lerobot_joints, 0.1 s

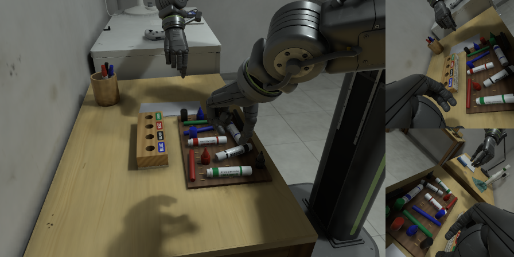R joints 78 44 -100 99 106 -45 -47, 466 -86 895, 0 0 -100, 0 100 0, 11, tips 13 23 105, 13 56 105, 5 37 63, -8 34 55, -18 33 50. L joints 63 82 -81 114 102 -44 -39, 426 292 925, 0 0 -100, -50 87 1, 30, tips 13 -18 104, 20 -60 105, 5 -61 105, -8 -34 55, -18 -33 50. Torso joints 753. Base. Camera 555 682 1195, -13 -83 -54, -99 16 -1
{"right_j1.pos": 78.3, "right_j2.pos": 44.0, "right_j3.pos": -99.9, "right_j4.pos": 99.3, "right_j5.pos": 105.5, "right_j6.pos": -44.7, "right_j7.pos": -46.8, "right_grip.pos": 13, "right_thumb_x.pos": 12.8, "right_thumb_y.pos": 22.8, "right_thumb_z.pos": 104.7, "right_index_x.pos": 12.6, "right_index_y.pos": 56.0, "right_index_z.pos": 105.5, "right_middle_x.pos": 5.4, "right_middle_y.pos": 36.5, "right_middle_z.pos": 62.9, "right_ring_x.pos": -8.4, "right_ring_y.pos": 34.2, "right_ring_z.pos": 55.4, "right_little_x.pos": -17.8, "right_little_y.pos": 33.3, "right_little_z.pos": 49.6, "left_j1.pos": 63.0, "left_j2.pos": 81.8, "left_j3.pos": -81.4, "left_j4.pos": 113.8, "left_j5.pos": 102.0, "left_j6.pos": -43.7, "left_j7.pos": -39.2, "left_grip.pos": 37, "left_thumb_x.pos": 12.8, "left_thumb_y.pos": -18.3, "left_thumb_z.pos": 104.2, "left_index_x.pos": 19.8, "left_index_y.pos": -60.3, "left_index_z.pos": 105.1, "left_middle_x.pos": 5.2, "left_middle_y.pos": -60.5, "left_middle_z.pos": 104.9, "left_ring_x.pos": -8.4, "left_ring_y.pos": -33.6, "left_ring_z.pos": 55.2, "left_little_x.pos": -18.2, "left_little_y.pos": -32.7, "left_little_z.pos": 49.7, "t1.pos": 753.2, "forward.pos": 0.0, "left.pos": 0.0, "turn_left.pos": 0.0}

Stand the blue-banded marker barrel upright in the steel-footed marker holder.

{"right_j1.pos": 79.4, "right_j2.pos": 44.4, "right_j3.pos": -100.0, "right_j4.pos": 100.0, "right_j5.pos": 106.1, "right_j6.pos": -45.2, "right_j7.pos": -46.3, "right_grip.pos": 14, "right_thumb_x.pos": 12.9, "right_thumb_y.pos": 22.4, "right_thumb_z.pos": 104.8, "right_index_x.pos": 12.5, "right_index_y.pos": 56.3, "right_index_z.pos": 105.5, "right_middle_x.pos": 5.4, "right_middle_y.pos": 36.5, "right_middle_z.pos": 62.9, "right_ring_x.pos": -8.5, "right_ring_y.pos": 34.3, "right_ring_z.pos": 55.1, "right_little_x.pos": -17.6, "right_little_y.pos": 33.3, "right_little_z.pos": 49.5, "left_j1.pos": 65.3, "left_j2.pos": 82.3, "left_j3.pos": -82.5, "left_j4.pos": 114.3, "left_j5.pos": 102.5, "left_j6.pos": -44.6, "left_j7.pos": -38.8, "left_grip.pos": 37, "left_thumb_x.pos": 12.9, "left_thumb_y.pos": -18.1, "left_thumb_z.pos": 104.3, "left_index_x.pos": 19.8, "left_index_y.pos": -60.5, "left_index_z.pos": 105.2, "left_middle_x.pos": 5.2, "left_middle_y.pos": -60.3, "left_middle_z.pos": 105.4, "left_ring_x.pos": -8.5, "left_ring_y.pos": -33.6, "left_ring_z.pos": 55.1, "left_little_x.pos": -18.1, "left_little_y.pos": -32.7, "left_little_z.pos": 49.6, "t1.pos": 734.6, "forward.pos": 0.0, "left.pos": 0.0, "turn_left.pos": 0.0}
